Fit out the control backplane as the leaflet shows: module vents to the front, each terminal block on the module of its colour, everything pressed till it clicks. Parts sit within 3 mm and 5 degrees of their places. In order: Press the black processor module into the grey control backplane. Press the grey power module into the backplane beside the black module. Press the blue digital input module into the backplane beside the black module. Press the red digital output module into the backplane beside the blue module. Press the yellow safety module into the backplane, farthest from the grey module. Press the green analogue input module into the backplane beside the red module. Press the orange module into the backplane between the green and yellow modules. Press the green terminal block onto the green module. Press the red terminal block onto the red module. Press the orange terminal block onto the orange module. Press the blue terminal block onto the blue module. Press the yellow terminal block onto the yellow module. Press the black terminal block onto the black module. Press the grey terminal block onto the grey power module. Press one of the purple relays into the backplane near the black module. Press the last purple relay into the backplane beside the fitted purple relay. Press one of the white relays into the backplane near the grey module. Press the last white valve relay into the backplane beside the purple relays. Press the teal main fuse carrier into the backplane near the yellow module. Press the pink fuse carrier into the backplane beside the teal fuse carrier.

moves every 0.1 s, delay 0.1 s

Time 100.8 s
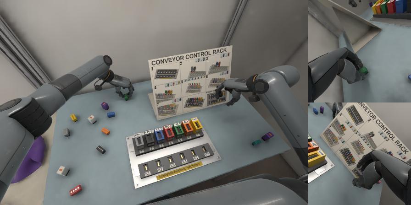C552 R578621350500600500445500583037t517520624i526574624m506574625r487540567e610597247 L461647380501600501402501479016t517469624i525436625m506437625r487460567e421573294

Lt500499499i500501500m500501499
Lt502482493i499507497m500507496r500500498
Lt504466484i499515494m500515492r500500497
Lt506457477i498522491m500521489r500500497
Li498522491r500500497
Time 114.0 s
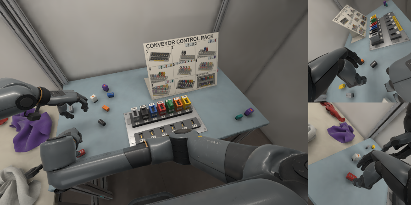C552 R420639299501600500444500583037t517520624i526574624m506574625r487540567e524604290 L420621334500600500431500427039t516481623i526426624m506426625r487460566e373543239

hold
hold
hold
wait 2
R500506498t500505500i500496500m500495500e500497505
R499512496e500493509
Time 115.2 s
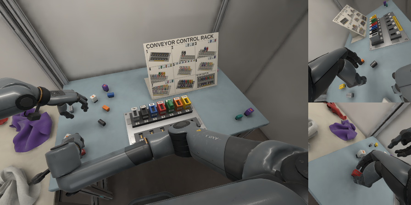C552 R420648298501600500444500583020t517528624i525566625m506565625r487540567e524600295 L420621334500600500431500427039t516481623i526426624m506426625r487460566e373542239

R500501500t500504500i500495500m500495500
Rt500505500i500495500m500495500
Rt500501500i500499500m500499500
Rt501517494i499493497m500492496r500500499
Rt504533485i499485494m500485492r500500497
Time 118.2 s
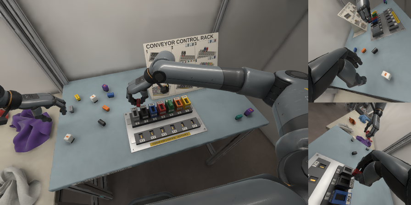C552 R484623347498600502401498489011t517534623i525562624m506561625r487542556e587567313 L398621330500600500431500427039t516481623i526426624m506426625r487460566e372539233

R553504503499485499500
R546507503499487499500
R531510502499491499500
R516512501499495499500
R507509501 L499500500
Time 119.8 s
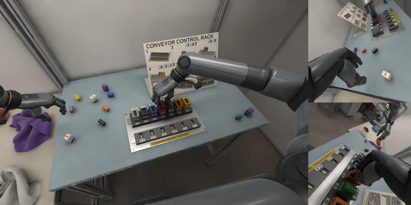C552 R508629349497600500406497466011t517534623i525562624m506561625r487542556e599565305 L398621330500600500431500427039t516481623i526426624m506426625r487460566e372539233

R500504500
R500504500
R500504500
R500503500
hold
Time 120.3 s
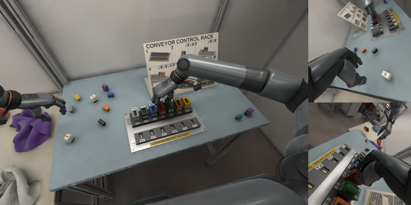C552 R508631349497600500406497466011t517534623i525562624m506561625r487542556e599566305 L398621330500600500431500427039t516481623i526426624m506426625r487460566e372539233

hold
hold
R500503500
R500506499
R501507499
R501508499
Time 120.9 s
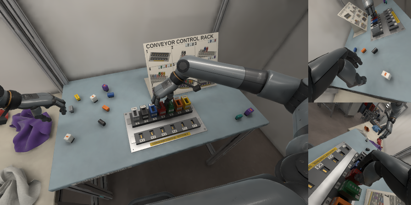C552 R508632349496600501406497466011t517534623i525562624m506561624r487542556e599566305 L398621330500600500431500427039t516481623i526426624m506426625r487460566e372539233

R501511499
R501513499
hold
hold
hold
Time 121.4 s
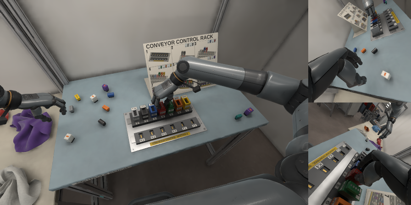C552 R508632350496600502406497467011t517534623i525561624m506561624r487542556e599567305 L398621331500600500431500427039t516481623i526426624m506426625r487460566e372539233

R501506500t503523491i499489496m500489495 L506504507500499500500
R500501500t500501500i500499500m500499500 L514507513500498500500
R499499500t500499500i500501500m500501500 L524510520500496500500
R498496500t500499500i500502500m500501500 L532512525500495500500
R499488499500501500500t500500499i500502500m500502500 L538515528500495500500
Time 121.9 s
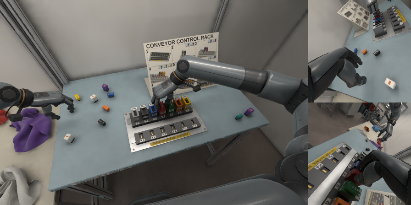C552 R508632349497600500406497466016t517530624i525563624m506562625r487542556e599566304 L405624336500600500434500424039t516481623i526426624m506426625r487460566e372542236

R500479500500503500500t500499500i500503500m500503500 L541517530501494500500
R504472501500511500500t500492500i501508500m500508500r500499504e512481494 L542518531501494500500
R510468503500520500500t500489500i501511500m500510500r500499505e518476488 L541518531501494500500
R514468504500525500500t500491500i501507500m500508500r500499505e521474483 L538516528501494500500
R515470504500527500500r500499506e521474480 L533513523501495500500
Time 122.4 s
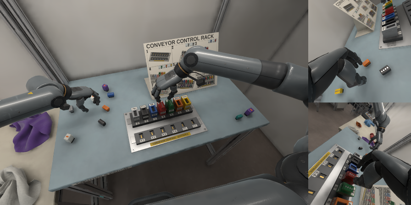C552 R511618350497600501401498487034t517522623i526573624m506571625r487541560e604559302 L427634353500600499443499418039t516481623i526426624m506426625r487460566e377555254

R514471504499527500500r500499505e518474481 L524510517501497500500
R513471503499527500500r500500504 L515507511501498500500
R513471504500528500500 L506504506
R513471504500528500500 L501501502
R513471504500528500500
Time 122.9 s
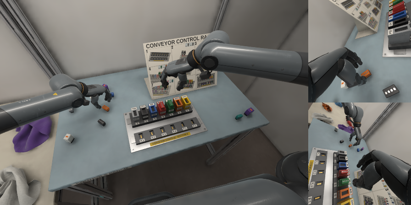C552 R519602353499600501408498539038t517519623i526574624m506574625r487540566e613545291 L436638360500600499446500416039t516481623i526426624m506426625r487460566e382563264

R514471504500528500500
R514472504499528500500
R514472505499528500500
R513472505499528500500
R513471505499528501500
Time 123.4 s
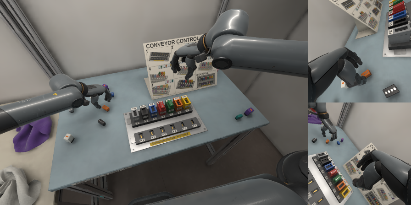C552 R526587355500600501440499580038t517519623i526574624m506574625r487541567e616536284 L436638360500600500446500416039t516481623i526426624m506426625r487460566e382563264

R513473504500526500500
R511477503500522500500
R508484502500516500500
R505490502499511500500
R502495501
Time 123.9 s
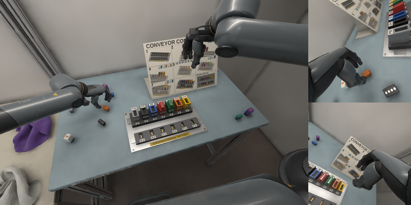C552 R532575357500600500477500597038t517519623i526574624m506574625r487541567e616533283 L436638360500600500446500416039t516481623i526426624m506426625r487460566e382563264

R501498500500501500500
hold
hold
hold
hold
L500506500t500496500i500504500m500505500
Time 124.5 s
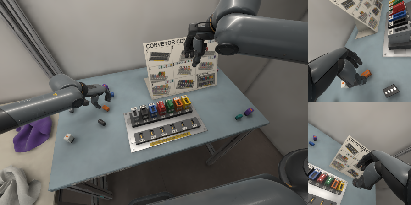C552 R533574357500600500480500598038t517519623i526574624m506574625r487541567e615533283 L436638360500600500446500416039t516481623i526426624m506426625r487460566e382563264

L500513500500499500500
L500518500t500496500i500504500m500505500e504507504
L500519501t500497500i500504500m500505500
L500516501t500497500i500504500m500505500
L500512500t500497500i500504500m500505500
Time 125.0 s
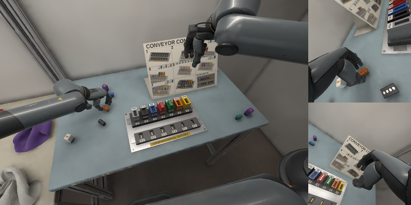C552 R533574357500600500480500598038t517519623i526574624m506574625r487541567e615533283 L436645360500600499447500415029t517476623i526431624m506432625r487460566e383566265

L500505500t500497500i500504500m500505500
L500501500t500497500i500504500m500505500
Lt500497500i500504500m500505500
Lt500496500i500504500m500505500
Li500504500m500506499
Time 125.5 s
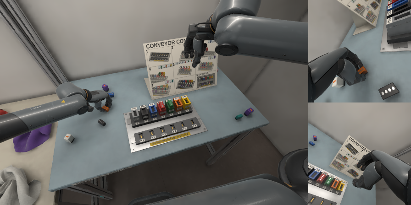C552 R533574357500600500480500598038t517519623i526574624m506574625r487541567e615533283 L436648360500600500447500415017t517472623i525437624m506440625r487460566e384568265

Lt500501500i500504500m500500499
Lt501491498i500503499m500505498
Lt503474491i499510496m500512494r500500498
Lt505459481i499517492m500519489r500500497
Lt506458478i498520491m500521488
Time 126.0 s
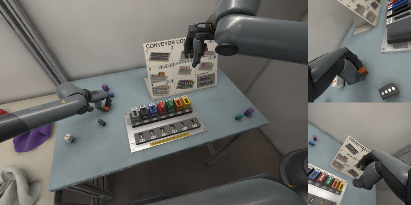C552 R533574357500600500480500598038t517519623i526574624m506574625r487541567e615533283 L436648360500600500447500415013t517471623i525440624m506442625r487460566e384568265

R500500500 L500498500t506458478i498521490m500522487r500500497
L500490500i498521491r500500497
L500480500
L503467500r500500497
L508456500500502500500
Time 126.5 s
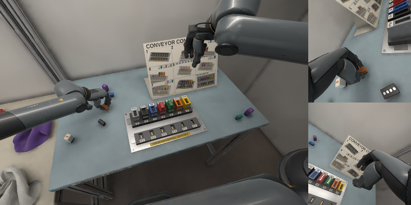C552 R533574357500600500480500598038t517519623i526574624m506574625r487541567e615533283 L436644360500600500447500415011t517469623i525440624m506442624r487460561e383565265

L518451500500504500500
L529455499500507500500r500499498
L542468499500511500500e509488518
L552484499499514500500e515496524
L557494499499514500500r500499499e520502528
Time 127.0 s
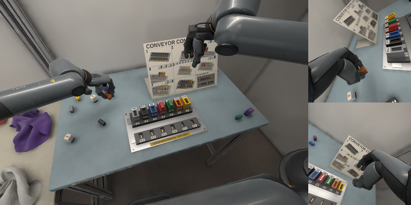C552 R533574357500600500480500598038t517519623i526574624m506574625r487541567e616533284 L449621360500600500438500421011t517469623i525440624m506442624r487459558e383556268

L558498499500514500500
L558499499500515499500
L558499498500515499500
L558499498500515500500
L558500498500515500500
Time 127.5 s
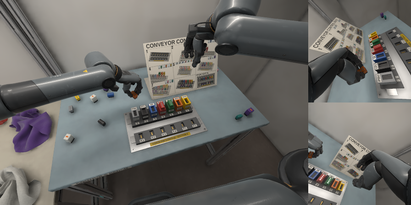C552 R533574357500600500480500598038t517519623i526574624m506574625r487541567e615533283 L481620359500600499419500442011t517469623i525440624m506442624r487458557e396559283

L558500499500514500500e539502525
L558500499500514499500e542501523
L558500498500515499500
L556502498501514500500
L551507499501512500500
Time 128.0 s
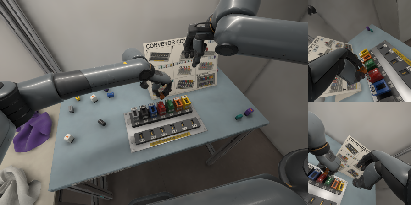C552 R533574357500600500480500598038t517519623i526574624m506574625r487541567e615533283 L512620358500600498406499467011t517469623i525440624m506442624r487458557e419561297

L542513499500510500500
L526516499500507499500
L510515499501503499500
L501509500
hold
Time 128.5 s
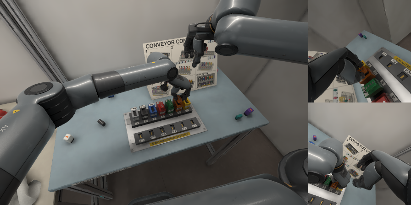C552 R533574357500600500480500598038t517519623i526574624m506574625r487541567e615533283 L531627357499600499402499482011t517469623i525440624m506442624r487458557e438566300

hold
hold
L501501500
L501502500501500499500
L500502500
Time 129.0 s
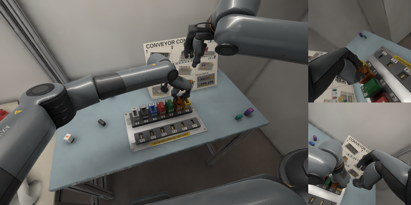C552 R533574357500600500480500598038t517519623i526574624m506574625r487541567e615533283 L531628357500600499402500482011t517469623i525440624m506442624r487458557e438567300

L499502500
L500503499
L501504499
L501504500
L500504500
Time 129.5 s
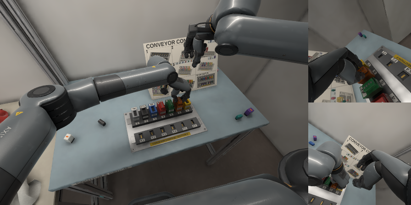C552 R533574357500600500480500598038t517519623i526574624m506574625r487541567e615533283 L532629357501600500402501482011t517469623i525440624m506442624r487458557e438568299

hold
hold
hold
L499503500
L499505500
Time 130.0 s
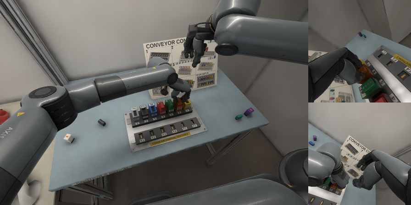C552 R533574357500600500480500598038t517519623i526574624m506574625r487541567e615533283 L532630357501600500402501482011t517469623i525440624m506442624r487458557e438568299

L500506499
L499508499
L499511499
L499513499
hold
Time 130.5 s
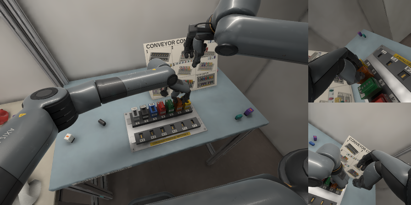C552 R533574358500600500480500598038t517519623i526574624m506574625r487541567e616533284 L532632358501600501402502482011t516469623i525440624m506442624r487458557e439569300

hold
hold
L499506500t503477492i499511496m500512495e501498501
L500500501t500499500i500501500m500501500
L502499501t500501500i500499500m500499500
L502496501t500501500i500498500m500499500
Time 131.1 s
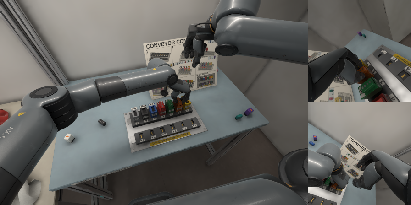C552 R533574357500600500480500598038t517519623i526574624m506574625r487541567e615533283 L532631357501600500402501482014t517471623i525439625m506441625r487458557e439568299

L500488501t500500499i500498500m500498500
L495480501t500501499i500497500m500497500
L478477503500498500500t500506500i501492500m500490500r500501504
L460479506500496500500t500509500i501489500m500487499r500502506
L447481508500495500500t500507501m500489500r500502506e457489493
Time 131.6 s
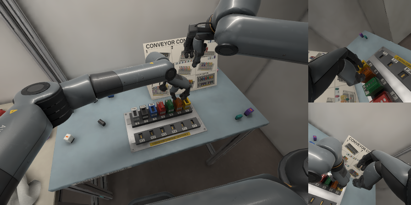C552 R533574357500600500480500598038t517519623i526574624m506574625r487541567e615533283 L528624358501600500402501481022t517474623i525435624m506437625r487458558e434565300

L442484508499494500500r500501505e456489489
L441484508499494500500r500500504e459490487
L442485508499494500500e462490485
L442485508500494501500
L442485508500494501500r500500501
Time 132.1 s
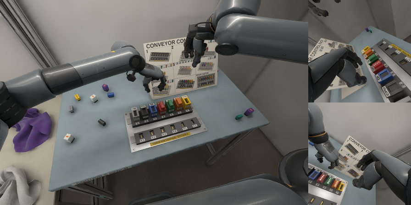C552 R533574357500600500480500598038t517519623i526574624m506574625r487541567e616533283 L498614363501600500405501470039t517481624i526426624m506426625r487460566e411559293

L441485509499494500500
L441485509499495500500
L442486509499494501500e478491482
L443485509500494501500e481490484
L442485508500494501500e483489485
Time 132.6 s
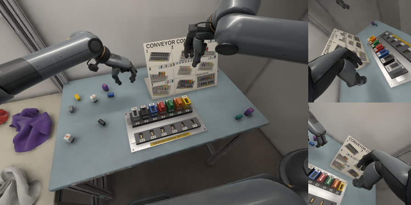C552 R533574357500600500480500598038t517519623i526574624m506574625r487541567e616533283 L466606367501600500409501460039t517481624i526426624m506426625r487460567e396555283

L442485508499494500500
L441485509499494500500
L441485509500494501500
L442485508500494501500
L442485509500494501500e497491497
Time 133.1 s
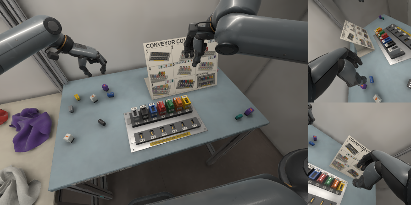C552 R533574357500600500480500598038t517519623i526574624m506574625r487541567e616533283 L434598372501600500414501450039t517481624i526426624m506426625r487460567e389551276

L442485509499494500500e500491500
L443485508499494500500e502492504
L447486508500495501500
L453487508500495501500
L465491505500496501500
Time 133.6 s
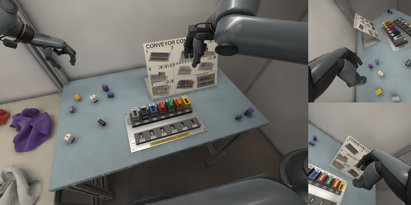C552 R533574357500600500480500598038t517519623i526574624m506574625r487541567e616533283 L400589377501600500420500440039t517481624i526426624m506426625r487460567e390547278

L478494503
L489497501500499501500
hold
L500500500
L500500500500500500500
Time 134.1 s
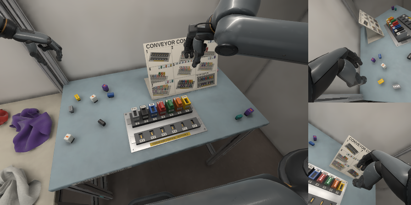C552 R533574357500600500480500598038t517519623i526574624m506574625r487541567e615533283 L391587378500600500422500437039t517481624i526426624m506426625r487460567e392546280

hold
hold
R500503500e500502500 L500503500e500501500
R500508500e500507500 L500508500e500507500
R500514500e500514500 L500513500e500514500
R500519500e500518500 L500519500e500518500
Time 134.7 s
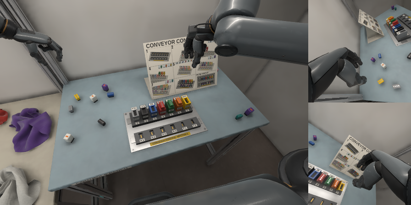C552 R533575357500600500480500598038t517519623i526574624m506574625r487541567e615533283 L391587379500600500422500437039t517481624i526426624m506426625r487460567e392546281

R500523500e500519500 L500523500e500520500
R500522500e500519500 L500522500e500520500
R500519500e500519500 L500519500e500519500
R500518500e500519500 L500518500e500519500
R500519499e500519500 L500519500e500519500
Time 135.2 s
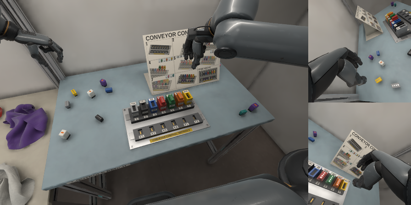C552 R533576357500600500480500598038t517519623i526574624m506574625r487541567e616533283 L391589379500600500422500437039t517481624i526426624m506426625r487460567e392546280

R500519499e500518500 L500519500e500518500
R500517500e500517500 L500516500e500517500
R500516500e499517500 L500516500e500517500
R500518500e499520500 L500518500e500519500
R500522500e500522500 L500522499e499522499
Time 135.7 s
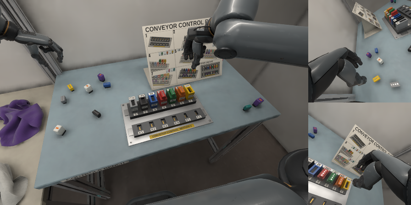C552 R533576357500600500480500598038t517519623i526574624m506574625r487541567e616533283 L391589379500600500422500437039t517481624i526426624m506426625r487460567e392546280

R500522500e500522500 L500523499e499522499
R500521500e500521500 L500521500e500521500
R500519500e500520500 L500519500e501520501
R500520500e500521500 L500520500e500521500
R500520500e500521500 L500521500e500521500
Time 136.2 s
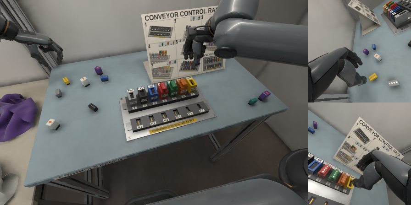C552 R533576357500600500480500598038t517519623i526574624m506574625r487541567e616533283 L391588379500600500422500437039t517481624i526426624m506426625r487460567e392546280

R500521500e500521500 L500521500e500521500
R500520500e500521500 L500520500e500521500
R500517499e500520500 L500517499e500520500
R500511499e500516500 L500511499e500515500
R500505500 L500505500
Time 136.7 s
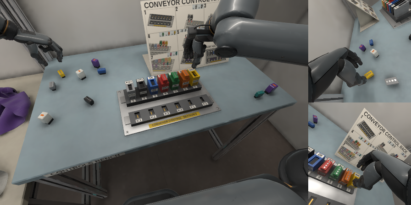C552 R533575357500600500480500598038t517519623i526574624m506574625r487541567e615533283 L391588378500600500422500437039t517481624i526426624m506426625r487460567e392546280

L500501500
hold
hold
hold
R490502502 L501504500
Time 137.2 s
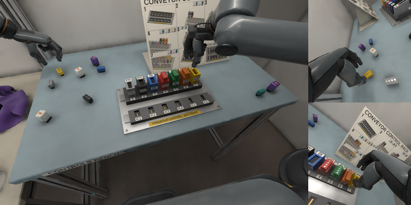C552 R533574357500600500480500598038t517519623i526574624m506574625r487541567e615533283 L391587379500600500422500437039t517481624i526426624m506426625r487460567e392546281

R478504505 L501508500
R464507510 L500510500
R453510514 L500508500
R446511515e460524548 L500504500
R442510515e455516544
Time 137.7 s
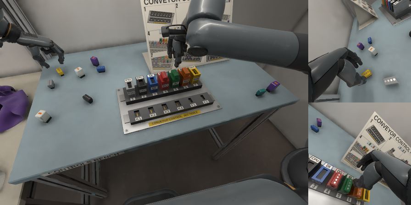C552 R515578362500600500480500598038t517519623i526574624m506574625r487541567e607542299 L392591378500600500422500437039t517481624i526426624m506426625r487460567e392547280

R441510514 L500500500
R441510514
R441511515
R441511516
R440511516500501501500
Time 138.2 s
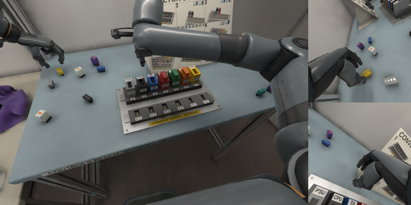C552 R480584371501600499479501598038t517519623i526574624m506574625r487541567e572550322 L392591379500600500422500437039t517481624i526426624m506426625r487460567e392547280

R440510516e442500511
R441510515501500501500
R442510515
R446510515
R452508514
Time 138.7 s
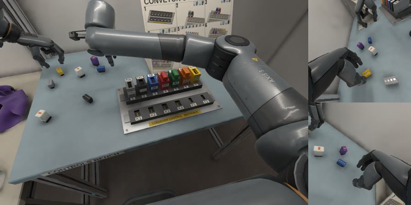C552 R451589378501600499480501598038t517519623i526574624m506574625r487541567e546551324 L392591379500600500422500437039t517481624i526426624m506426625r487460567e392547280

R465506510
R478504507
R490501504
hold
hold
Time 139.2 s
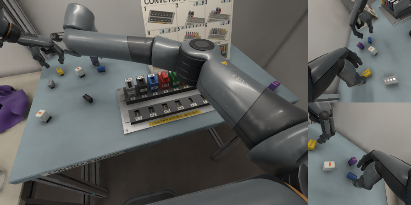C552 R436591381501600500480500598038t517519623i526574624m506574625r487541567e525551320 L392591379500600500422500437039t517481624i526426624m506426625r487460567e392547280

R501500501
R500501501t500503500i500498500m500497500
R500507500t500505500i500496500m500495500
R500513500i500496500m500495500
R500519500500500499500t500504500i500496500m500495500e499505499
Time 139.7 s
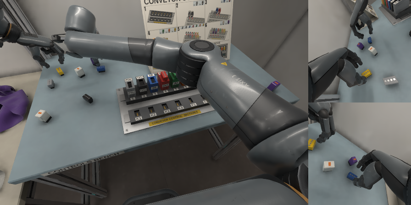C552 R436593382500600500480500598032t517523623i526571624m506570625r487541567e526551320 L392591379500600500422500437039t517481624i526426624m506426625r487460567e392547280

R499522499t500503500i500496500m500495500
R499518499t500503500i500496500m500495500
R500512499t500504500i500496500m500495500
R500505500i500496500m500495500
Rt500504500i500496500m500494500
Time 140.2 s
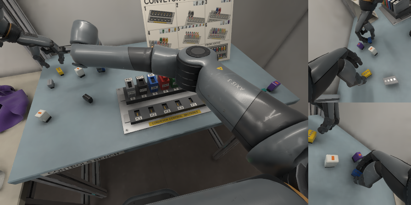C552 R436602381501600500480500598019t517528623i525565624m506562625r487541567e525555319 L392591379500600500422500437039t517481624i526426624m506426625r487460567e392547280

Rt500504500i500496500m500494500
Rt500499500i500496500m500500499
Ri500495500
Rt500509498i500497499m500494498
Rt503528491i499490496m500485495r500500498
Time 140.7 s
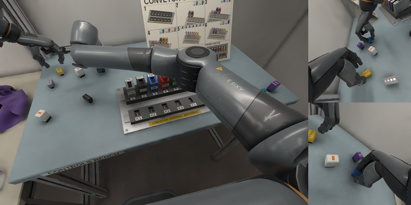C552 R436602382501600500480500598016t517527624i525560625m506560624r487541567e525555319 L392591379500600500422500437039t517481624i526426624m506426625r487460567e392547280

Rt505542481i499483492m500479490r500500497
Rt506544477i498480491m500478487
Ri498479491m500477487r500500497
R501499500r500500497
R502490500500499500500i498479490m500476486
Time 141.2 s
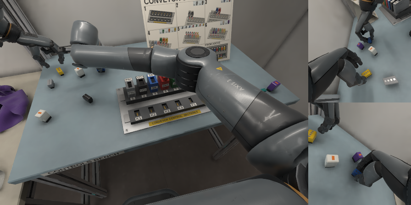C552 R436602382501600500480500598011t517531623i525560624m506558625r487541563e525555319 L392591379500600500422500437039t517481624i526426624m506426625r487460567e392547280

R506479500500498500500i498478490r500500497
R520472502500493500500
R536470502500487500500
R544474495500479500500r500501498e561491512
R544480486500473500500
